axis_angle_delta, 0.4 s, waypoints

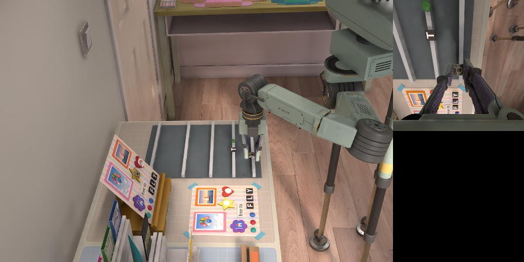R 555 23 56, 0 0 -100, -93 37 0, 21. Base. Camera 1050 1100 1031, -22 -77 -60, -95 32 -6

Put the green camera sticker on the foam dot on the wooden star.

position: 6.6 6.2 0.5; rotation: -0.77 0.63 0.12 0.1; gripper: 2.1
base: 0.0 0.0 0.0
